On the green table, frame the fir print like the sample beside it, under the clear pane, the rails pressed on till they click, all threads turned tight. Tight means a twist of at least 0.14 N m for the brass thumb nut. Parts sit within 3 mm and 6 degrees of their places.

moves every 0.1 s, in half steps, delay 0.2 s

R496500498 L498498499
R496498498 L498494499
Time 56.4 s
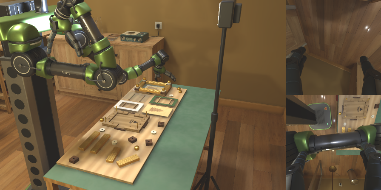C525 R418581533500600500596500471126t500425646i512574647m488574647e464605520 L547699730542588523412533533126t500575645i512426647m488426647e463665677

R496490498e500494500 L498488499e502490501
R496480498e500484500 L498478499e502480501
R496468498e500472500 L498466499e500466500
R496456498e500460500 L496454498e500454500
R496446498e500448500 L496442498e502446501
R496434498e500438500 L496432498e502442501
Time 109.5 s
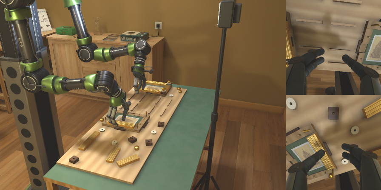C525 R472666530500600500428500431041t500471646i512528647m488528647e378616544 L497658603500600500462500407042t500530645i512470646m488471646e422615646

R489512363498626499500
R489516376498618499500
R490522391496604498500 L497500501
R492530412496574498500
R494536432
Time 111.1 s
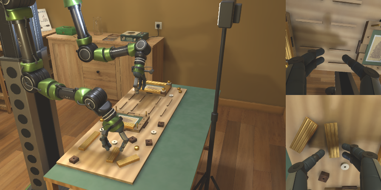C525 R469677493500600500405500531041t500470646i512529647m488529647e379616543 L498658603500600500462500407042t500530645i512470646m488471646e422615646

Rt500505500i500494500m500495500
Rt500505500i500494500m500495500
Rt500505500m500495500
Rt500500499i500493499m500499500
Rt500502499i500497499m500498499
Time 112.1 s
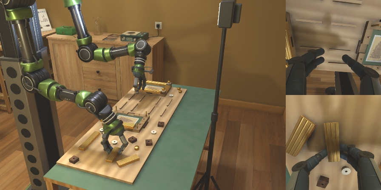C525 R469681493499600500405500531026t500479645i512522647m488521647e379616542 L498658603500600500462500407042t500530645i512470646m488471646e423615646

R494452534501474498500
R491456546500446500500
R492470551500412500500
R493480547500390500500
R495484542500376500500
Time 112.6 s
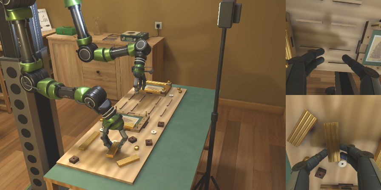C525 R469675497500600500402500521025t500479645i512521647m488521647e377616544 L498658603500600500462500407042t500530645i512470646m488471646e422615646

R498486540501370498500
R497488544503366499500
R495488548501366498500
R493488552496366494500
R493488553493366486500
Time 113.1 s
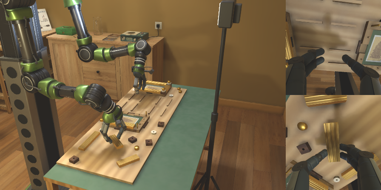C525 R468672505500600499416499446025t500479645i512521647m488521647e380616542 L498658603500600500462500407042t500530645i512470646m488471646e423615646

R491488557485366479500
R488490558479366472500
R487490562471368466500
R487490562466370466500
R489490563462372467500
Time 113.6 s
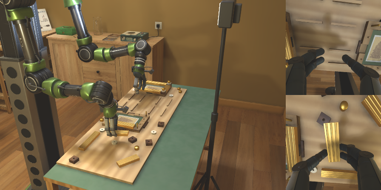C525 R467670515511599495490496401025t500479645i512521647m488521647e383616541 L498658603500600500462500407042t500530645i512470646m488471646e422615646

R489492563456372471500
R489492563454374476500
R489492561450376479500
R489490561448378484500
R489490561447380491500
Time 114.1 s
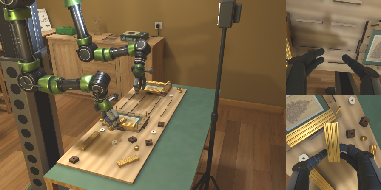C525 R466668527538592491564467431025t500479645i512521647m488521647e373616546 L498658603500600500462500407042t500530645i512470646m488471646e422615646

R490490559446380499500
R492490560447380508500
R493490558448380515500
R493488558449380522500
R495488559453378530500
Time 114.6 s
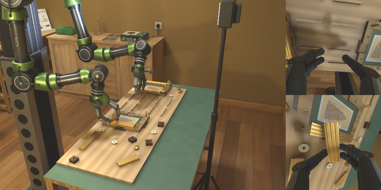C525 R465667539549587496587452512025t500479645i512521647m488521647e367616545 L497658603500600500462500407042t500530645i512470646m488471646e423615646

R495488559457376536500
R497490559461374540500
R496490557465372542500
R496490555471370542500
R493492552474368541500
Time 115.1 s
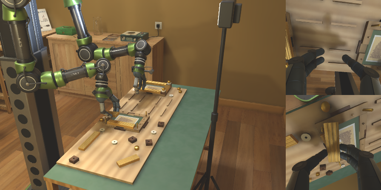C525 R464665550531595502551481584025t500479645i512521647m488521647e371616545 L498658603500600500462500407042t500530645i512470646m488471646e423615646

R495492548482368533500
R494496545485368526500
R494496541491368516500
R493498538495368507500
R493500543497376501500
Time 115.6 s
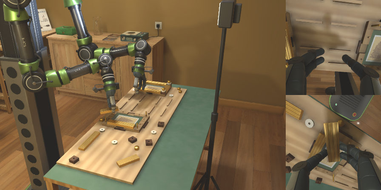C525 R463664560504600501469500595025t500479645i512521647m488521647e375616545 L498658603500600500462500407042t500530645i512470646m488471646e423615646

R491504546498390499500
R493518547501424498500
R493532543501456498500
R496530531
hold
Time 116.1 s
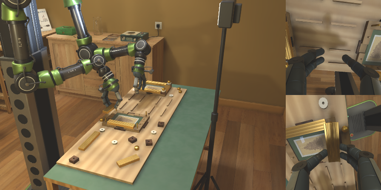C525 R462664569500600499411500545025t500479645i512521647m488521647e367616542 L497658603500600500462500407042t500530645i512470646m488471646e423615646

R498508506
R497502501
hold
hold
hold
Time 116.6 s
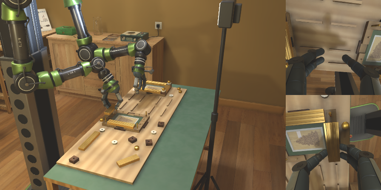C525 R461668572500600500407500538025t500479645i512521647m488521647e367616542 L498658603500600500462500407042t500530645i512470646m488471646e423615646

hold
R497518497
R495538496499498502500
R495550496
R497546497
R498530499
R498516499
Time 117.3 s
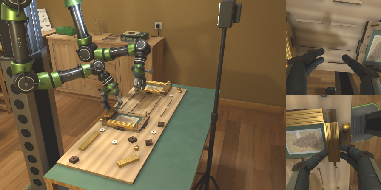C525 R461673572500600500407500537025t500479645i512521647m488521647e367616542 L498658603500600500462500407042t500530645i512470646m488471646e423615646

hold
hold
hold
Rt500505499i500495499m500495499
Rt500501500i500500501m500500501
Rt500499500i500502500m500502500
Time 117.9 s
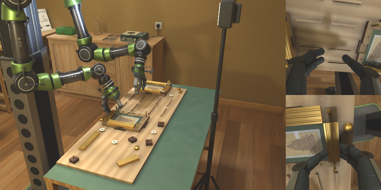C525 R461677572499600500407500537026t500479645i512521647m488521647e367616542 L498658603500600500462500407042t500530645i512470646m488471646e423615646

Rt500498500i500503500m500503500
Rt500496499i500504499m500504499
Rt500495500i500504500m500504500
Ri500503500m500503500
hold
R499492502
R500482500
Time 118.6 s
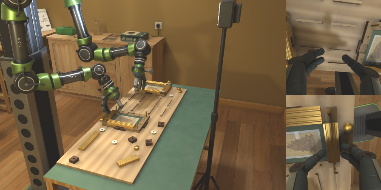C525 R461677572499600500407500537037t500473645i512527647m488526647e367616542 L498658603500600500462500407042t500530645i512470646m488471646e423615646

R500474500t500505500i500494500m500495500
R498470499
R497476497t500505500i500494500m500495500
R494486493t500505500i500494500m500495500
R492494488t500505500i500494500m500495500
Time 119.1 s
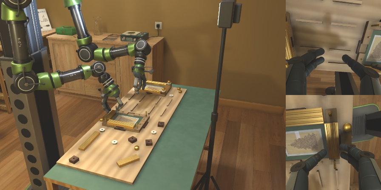C525 R461673572500600500407500537029t500476645i512522647m488523647e367616542 L498658603500600500462500407042t500530645i512470646m488471646e423615646

R489498485t500505500i500494500m500495500
R488500482t500505500i500494499m500495500
R488500482t500505500i500494499m500495500
R492502483t500505500i500494500m500495500
R494508489t500505500i500495500m500494500
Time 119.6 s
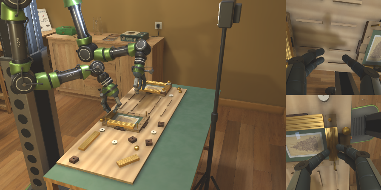C525 R460672569499600500407500537015t500483645i512514647m488516647e365616541 L498658603500600500462500407042t500530645i512470646m488471646e423615646

R496514494t500505500i500495500m500494500
R496520498t500505500i500495500m500494500
R497522501t500505500i500495500m500494500
R496530500t500505500
R496536498t500503499i500498499m500496499
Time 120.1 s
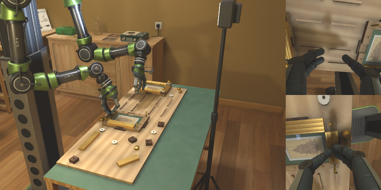C525 R459673568500600500407500537002t500490645i512507647m488510647e363616540 L497658603500600500462500407042t500530645i512470646m488471646e423615646

R496540498t500507497i500495498m500493498
R496542498t500511495i500493496m500489496
Ri500493497
hold
hold
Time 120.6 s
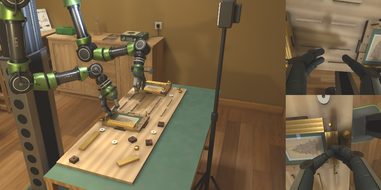C525 R459674568501600500407501537000t500495643i512502645m488507645e363615541 L497658603501600500462500407042t500530645i512470646m488471646e423615646

R494540500
R494544500
hold
hold
hold
R496520498i500494499
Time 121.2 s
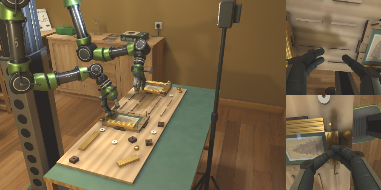C525 R459674568502600499407502537000t500496643i512503644m488504644e364616541 L497658603501600500462500407042t500530645i512470646m488471646e423615646

R494496498t500503499i500498500m500498500 L502502496498504499500
R493472495t500490502i500511502m500510502 L492502483496524490500
R490450487501502503500t500476502i500525502m500524502 L478502469492550477500
R485436470500522500500t500476503i500525502m500524502 L462500456490572467500
R475440452500546500500t500484501 L453502447490586463500
R471458446500580500500t500493500i500508500 L450502444492594462500
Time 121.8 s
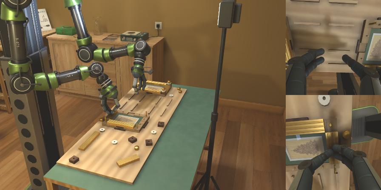C525 R459672567499600500407500537009t500486644i512512646m488512646e363616540 L497659602504600498454500411042t500530645i512470646m488471646e421615646

R473472445500606500500 L451504440495598461500
R477482447501624498500 L454506439497600460500
R477486447500632494500 L452508438498600458500
R474488443504636484500 L452506438501600457500
R467488438509636473500 L450506438503598456500
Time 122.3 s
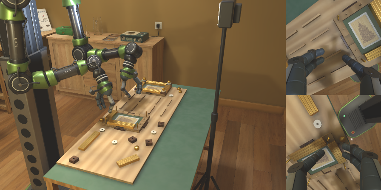C525 R454663558500600501436499577042t500470645i512529647m488529647e363616541 L489659591525596484413515454042t500530645i512470646m488471646e414616647

R465488435513634464500 L450504438508596456500
R462490430515634459500 L450504438512594457500
R463490428521632457500 L452504438515594459500
R463492428525632456500 L455506437521592461500
R463492428529630456500 L455506437524592464500
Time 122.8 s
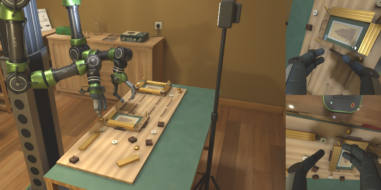C525 R449661546518598502520495598042t500470645i512529647m488529647e359615541 L480660578535587467411542515042t500530645i512470646m488471646e410616648

R464492431531628457500 L455504437526592465500
R464492431535626463500 L455502437527592466500
R464490431539624469500 L453504437529592467500
R464490431543624470500 L453504437532592470500
R464490431544622473500 L456504436535592474500
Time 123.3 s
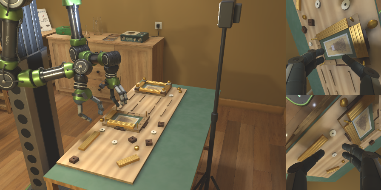C525 R443660532544590492581464546042t500470645i512529647m488529647e347612545 L471661566533584458450553568042t500530645i512470646m488471646e410616645

R467490430546620474500 L456502436540592478500
R468490432544616477500 L456502436543594481500
R474492448536590483500 L456502436544596484500
R485494470522556490500 L459502439542592487500
R493498486510526496500 L469502456532568492500
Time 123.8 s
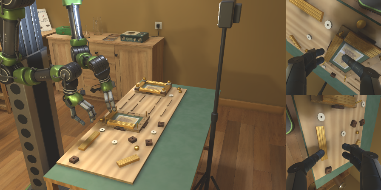C525 R437658518548585480576447463042t500470645i512529647m488529647e345611559 L463662553523589461510538592042t500530645i512470646m488471646e413615636

R497498497 L482500477519540495500
L491500492
hold
hold
hold
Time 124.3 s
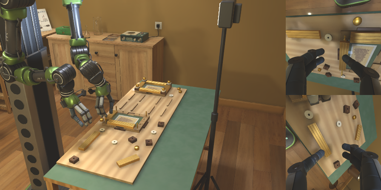C525 R435657514547585476562449440042t500470645i512529647m488529647e347611562 L457662545514595472550517585042t500530645i512470646m488471646e414613627

R505498472490488504500 L499498502
R511498439476474510500
R521498394462456519500
R525498363453444528500 L498500499500502500500
R522496340452434542500 L491502490504518502500
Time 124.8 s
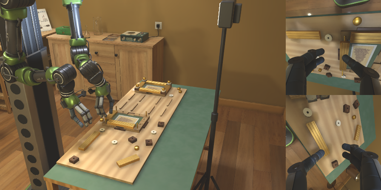C525 R435657510546585475566448445042t500470645i512529647m488529647e349611561 L457662545514595472550517585042t500530645i512470646m488471646e414613627

R510496333455424555500 L483506478507538503500
R486496344463410556500 L474508463514562504500
R463498363473396554500 L468510452516578503500
R435498386483382549500 L461510442519592501500
R418500402490376548500 L457512438520598500500
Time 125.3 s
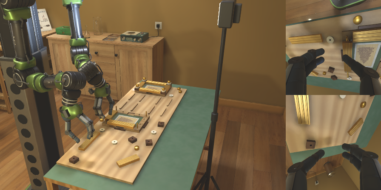C525 R439657482537588469591460495042t500470645i512529647m488529647e367616551 L455663542508596474563516576042t500530645i512470646m488471646e414612626

R403502416495372548500 L457512438521604496500
R395504421497370549500 L458514441520604493500
R394504422497370549500 L461516444519604491500
R393504424496374546500 L464518448518600488500
R404502433495386542500 L466520453514594487500
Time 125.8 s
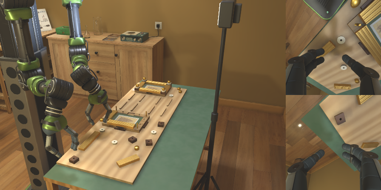C525 R424658462525596491572488568042t500470645i512529647m488529647e372616548 L447666531495599487597508525042t500530645i512470646m488471646e413610618

R419502444497404533500 L468524458512582488500
R444500463497436523500 L474530465506556492500
L477536473502532494500
R487498495498486506500 L484530482
R496498500
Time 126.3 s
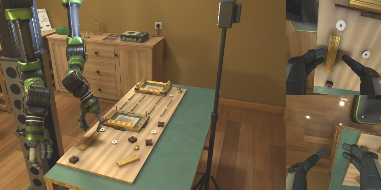C525 R407659450503600501510499600042t500470645i512529647m488529647e374616546 L441670521499600500594501466042t500530645i512470646m488471646e412608613

hold
hold
L499498502
hold
hold
hold
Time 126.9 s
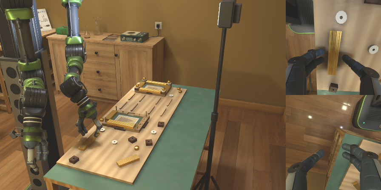C525 R405659449500600500504500600042t500470645i512529647m488529647e374616546 L439674519500600500592500461042t500530645i512470646m488471646e411607611

hold
R500496504 L501498503
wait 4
L498514504
L499528502502498501500
L499538502
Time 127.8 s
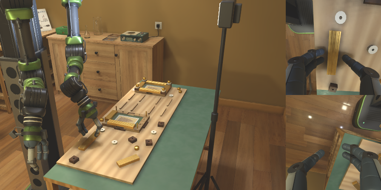C525 R405659449500600500504500600042t500470645i512529647m488529647e374616546 L439674519500600500592500461042t500530645i512470646m488471646e411607611

L499536502t500496500i500504500m500504500
L499526502i500505500m500505500
Lt500496500i500505500
Lt500496500i500505500m500505500
Lt500496500i500505500m500505500
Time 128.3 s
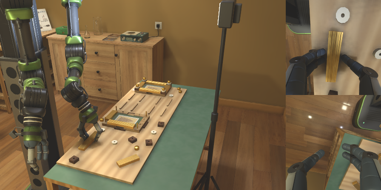C525 R405659449500600500504500600042t500470645i512529647m488529647e374616546 L439681519500600501592501462036t500527645i512474646m488474646e412606609

Lt500496500i500505500m500505500
Lt500495500i500505500m500505500
Lt500498500i500505500m500505500
Li500501499m500501499
Lt500494498i500503499m500504499
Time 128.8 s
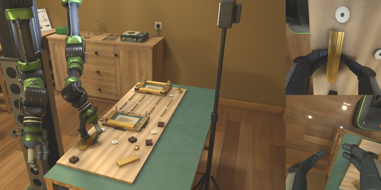C525 R405659449500600500504500600042t500470645i512529647m488529647e374616546 L440681519500600500592500462028t500524646i512480647m488479647e412606609

Lt500489497i500506498m500506498
Lt500488496i500507498m500507498
L498496504i500508498m500508498
L500474504
L503446508i500509497
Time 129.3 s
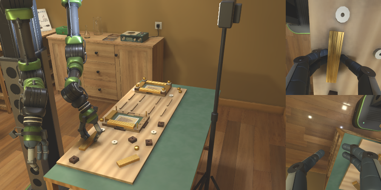C525 R405659449500600500504500600042t500470645i512529647m488529647e374616546 L440681519500600500592500462025t500523645i512480646m488480646e412606609

L517412522498494499500m500509497
L531392546500484500500
L553400575500452500500
L572420598500418500500
L587452617500394500500
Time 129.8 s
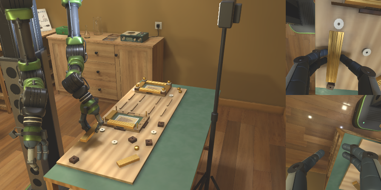C525 R405659449500600500504500600042t500470645i512529647m488529647e374616546 L442668522500600500594500466025t500522645i512480646m488480647e412608613

L597474630503384499500
L603490637503382499500
L605496642503384499500
L605500642499382497500
L603504641493382495500
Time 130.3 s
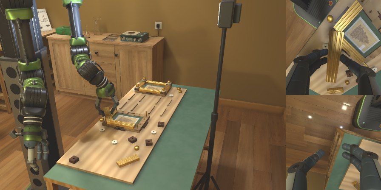C525 R405659449500600500504500600042t500470645i512529647m488529647e374616546 L460660544499600500594501533025t500522645i512480646m488480647e415611620

L596512632485388489500
L585524618481400488500
L564538590495430496500
L542548559511460509500
L524540532518484514500
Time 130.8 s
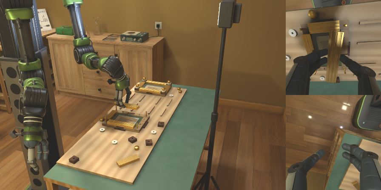C525 R405659449500600500504500600042t500470645i512529647m488529647e374616546 L479662569505600493548504587025t500522645i512480646m488480647e420613629

hold
hold
hold
hold
hold
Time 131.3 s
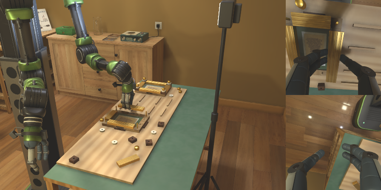C525 R405659449500600500504500600042t500470645i512529647m488529647e374616546 L483668574500600500538500593025t500522645i512480646m488480647e424611627

hold
hold
L498520499
L496540500498500499500
L496552500
L497548503
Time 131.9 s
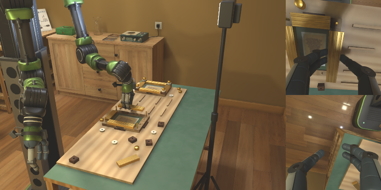C525 R405659449500600500504500600042t500470645i512529647m488529647e374616546 L483669575500600501538499593025t500522645i512480646m488480647e424611627

L498532504
hold
L499506502
hold
hold
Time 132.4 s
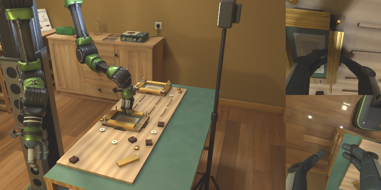C525 R405659449500600500504500600042t500470645i512529647m488529647e374616546 L483677574500600500538500593025t500523645i512480646m488480646e424611627

hold
Lt500495499i500504499m500504499
Lt500499500i500500501m500500501
Lt500501500i500498500m500498500
Lt500503500i500497500m500497500
Lt500504500i500496500m500496500
hold
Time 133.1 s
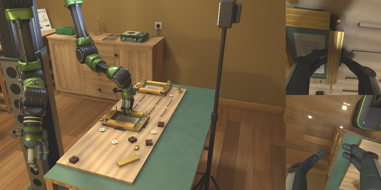C525 R405659449500600500504500600042t500470645i512529647m488529647e374616546 L483677574500600500538500593028t500524645i512479647m488479647e424611627

Lt500501500i500497500m500497500
Lt500499500i500497500m500497500
L499494502
L499482502i500498500m500498500
L499474502t500496500i500504500m500504500
L499470502
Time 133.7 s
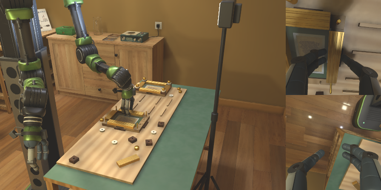C525 R405659449500600500504500600042t500470645i512529647m488529647e374616546 L483677574500600500538500593034t500527645i512475646m488475646e424611627

L501476503t500496500
L504486502t500496500i500504500m500505500
L508492501t500496500i500504500
L511498500t500496500i500504500m500505500
L513500499t500496500i500504500m500505500
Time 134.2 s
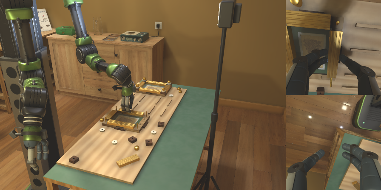C525 R405659449500600500504500600042t500470645i512529647m488529647e374616546 L483673574500600500538500593025t500522645i512479646m488479646e424611627

L512500498t500496500i500504500m500505500
L509502499t500496500i500504500m500505500
L506508500t500496500i500504500m500505500
L502514501t500496500i500504500m500505500
L499518502t500496500i500504500m500505500
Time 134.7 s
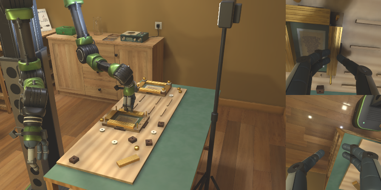C525 R405659449500600500504500600042t500470645i512529647m488529647e374616546 L485673574500600500538500593013t500516645i512485646m488486646e425611626

L498524504t500501500i500504500m500505500
L498530504i500505500m500505500
L500536504
L501540507i500504501m500504501
L501542509t500499500m500503501
